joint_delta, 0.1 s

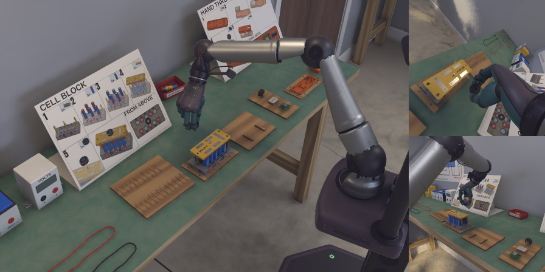R joints 27 47 42 64 8 77 -92, 605 57 124, 0 0 -100, -7 100 0, 22, tips 15 28 124, 24 65 125, 6 65 125, -10 42 56, -22 42 51. Torso joints 592. Base. Camera 24 1193 1235, 32 -67 -68, -89 -45 2

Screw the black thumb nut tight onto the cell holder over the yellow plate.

R477521534479446638353485t502518494i498490497m500490496r500500500l500500500
